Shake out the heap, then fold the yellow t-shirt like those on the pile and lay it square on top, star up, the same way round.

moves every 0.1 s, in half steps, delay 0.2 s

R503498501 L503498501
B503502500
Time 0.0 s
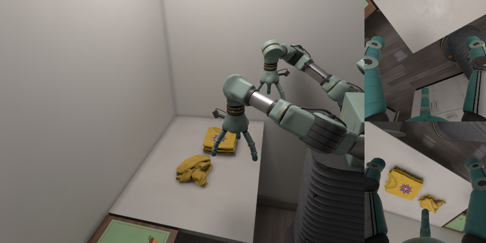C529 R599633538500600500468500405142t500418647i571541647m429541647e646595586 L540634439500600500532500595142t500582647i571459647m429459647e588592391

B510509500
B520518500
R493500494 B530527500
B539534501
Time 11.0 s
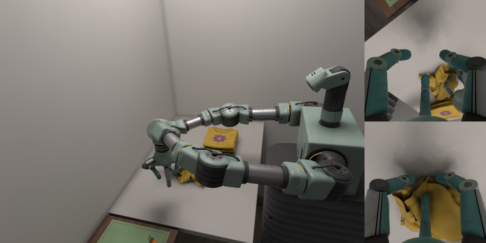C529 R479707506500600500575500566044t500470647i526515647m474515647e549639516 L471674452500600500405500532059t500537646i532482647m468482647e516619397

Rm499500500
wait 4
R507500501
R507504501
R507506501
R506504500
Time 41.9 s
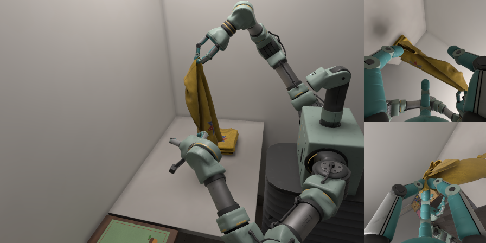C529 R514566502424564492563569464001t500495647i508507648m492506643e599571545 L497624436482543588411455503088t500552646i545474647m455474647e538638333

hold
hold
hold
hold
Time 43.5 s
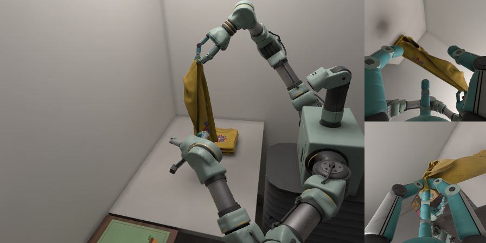C529 R514566501424564492563570465001t500495647i508507648m492506643e599571545 L498624436482543589411455503088t500552646i545474647m455474647e538637333

hold
hold
hold
hold
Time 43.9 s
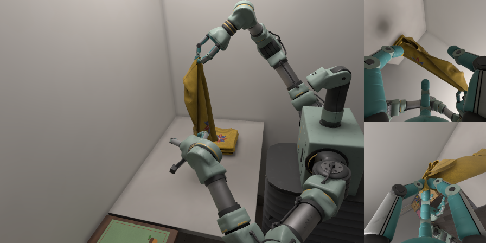C529 R514566501424564492563570465001t500495647i508507648m492506643e599571545 L498624436482543589411455503088t500552646i545474647m455474647e538637333

hold
hold
hold
hold
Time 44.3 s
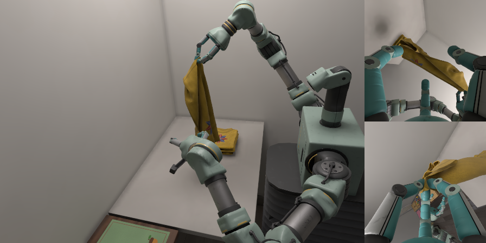C529 R514566501424564492563570465001t500495647i508507648m492506643e599571545 L498624436482543589411455503088t500552646i545474647m455474647e538637333

hold
hold
hold
hold
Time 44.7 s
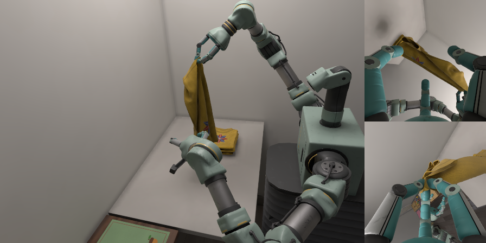C529 R514566501424564492563570465001t500495647i508507648m492506643e599571545 L498624436482543589411455503088t500552646i545474647m455474647e538637333

hold
hold
hold
hold
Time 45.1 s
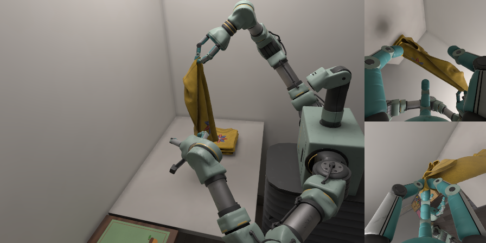C529 R514566501424564492563570465001t500495647i508507648m492506643e599571545 L498624436482543589411455503088t500552646i545474647m455474647e538637333

hold
L518514512503498501500t500498500i499501500m502500500
L534534523507498501500t500490500i491505500m509505500
L545552535510496502500t500488500i490506500m510506500
L547558539512496503500t500488500i490506500m510506500
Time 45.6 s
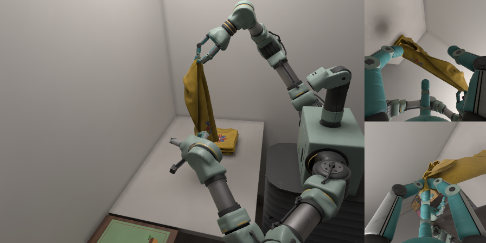C529 R514566501424564492563570465001t500495647i508507648m492506643e599571545 L498624436481542589411455503088t500552646i545474647m455474647e538638333

L545560546512496503500t500497500i495502499m505503499
L544562549512496503500t500487497i483510495m518510495
L540564553514496503500t500498500i497502500m503501500
L536564554515496505500t500487497i486508496m514508496
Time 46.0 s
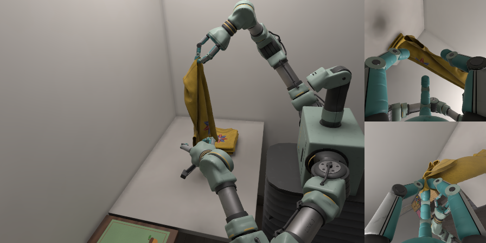C529 R514566501424564492563570465001t500495647i508507648m492506643e599571545 L504633441479537590412453498064t500539646i535480647m465480647e541643330

L532564556515496505500t500503501i505497502m495497502
L531562558515494505500
L527560558514494503500t500506502
L522556558514496503500
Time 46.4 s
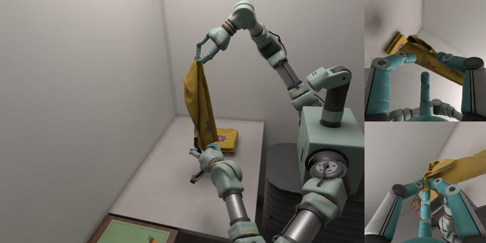C529 R514566501424564492563570465001t500495647i508507648m492506643e599571545 L510644450476529592413452492041t500530645i524487644m476486644e540651332

L511554556512498503500e484576550
L501550558510498504500e484572555
L487546557510498504500
L483540553510500502500
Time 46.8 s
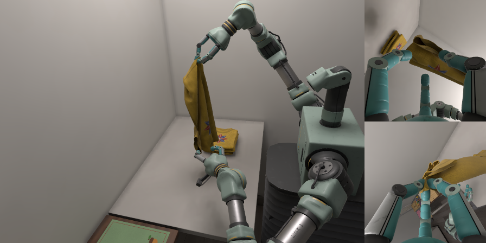C529 R514566501424564492563570465001t500495647i508507648m492506643e599571545 L514655461473520594414451485055t500536646i531482646m469482646e537664339

L487526536
L494512518503500501500
hold
hold
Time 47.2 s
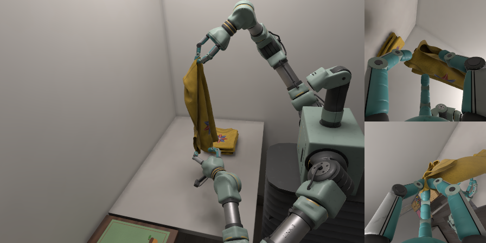C529 R514566502424564492563570465001t500495647i508507648m492506643e599571545 L511663471472514595415451482056t500536646i531482646m469482646e535674348

hold
R503498501
L503498501
hold
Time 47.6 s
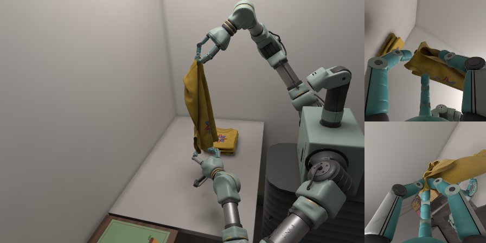C529 R514566501424564492563570465001t500495647i508507648m492506643e599571545 L511663471472514595415451482056t500536646i531482646m469482646e535675348

L500498500
hold
hold
hold
L498500510t500497500i497501500m503502500
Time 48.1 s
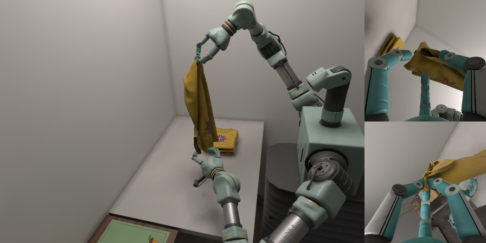C529 R514566502424564492563570465001t500495647i508507648m492506643e599571545 L511663471472514595415451482056t500536646i531482646m469482646e535675348

L495504519t500494499i493504499m507504499
L491508530t500497500i498501500m502501500
L490508533t500494499i492504498m508504498
L489506535t500501501i501499501m498499501
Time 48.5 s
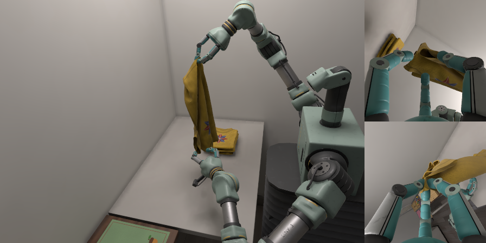C529 R514566501424564492563570465001t500495647i508507648m492506643e599571545 L510664472472514595415451482050t500533646i528484646m472484646e535676350

L488502538i502499501m498499501
L489500540
L489498540t500501500
L491498541e481502543
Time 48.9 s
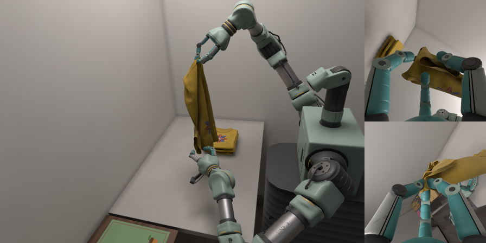C529 R514566502424564492563570465001t500495647i508507648m492506643e599571545 L507665479472514595415451482047t500532647i527484647m473484647e532678356

L491498541e481500543
L493498540
L494496537
L495498535
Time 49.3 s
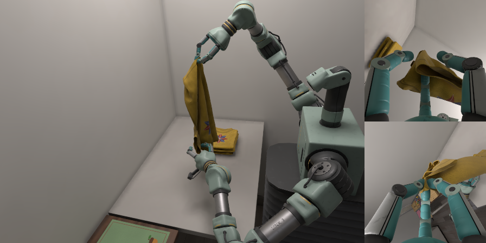C529 R514566502424564492563570465001t500495647i508507648m492506643e599571545 L505666486472514595415451482048t500532647i528484647m472484647e529679363

L495496530
L499498522
hold
hold
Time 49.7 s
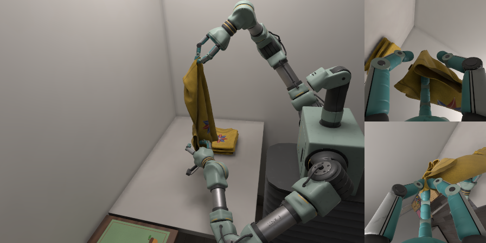C529 R514566502424564492563570465001t500495647i508507648m492506643e599571545 L504666492472514595415451482048t500532647i528484647m472484647e527680369

hold
hold
hold
L502496499
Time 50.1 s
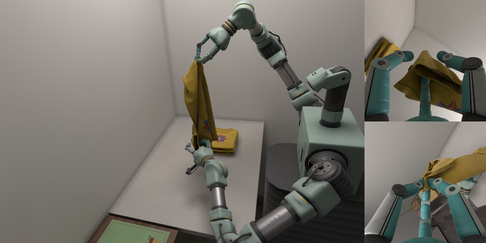C529 R514566502424564492563570465001t500495647i508507648m492506643e599571545 L504666493472514595415451482048t500532647i528484647m472484647e527680371

L501496497
hold
hold
hold
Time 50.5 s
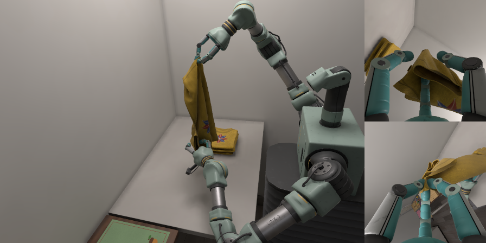C529 R514566502424564492563570465001t500495647i508507648m492506643e599571545 L504666493472514595415451482048t500532647i528484647m472484647e527680371

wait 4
L503498501t500496500i497502500m503502500
L502496504t500495500i496503500m504503500
L500496506t500495500i495503500m505503500
L501496508t500495500i495503500m505503500
L501496508t500495500i495503500m505503500
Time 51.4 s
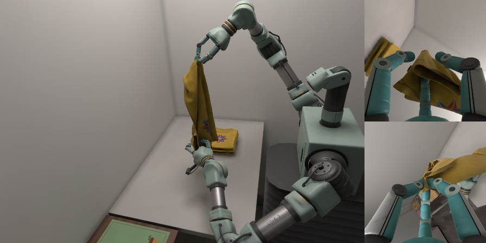C529 R514566502424564492563570465001t500495647i508507648m492506643e599571545 L504665493472514595415451482041t500528647i525486647m475486647e527680371

L500496506t500495500i495503500m505503500
L500496506t500495500i495503500m505503500
L500496506t500495500i495503500m505503500
L500496506t500495500i495503500m505503500
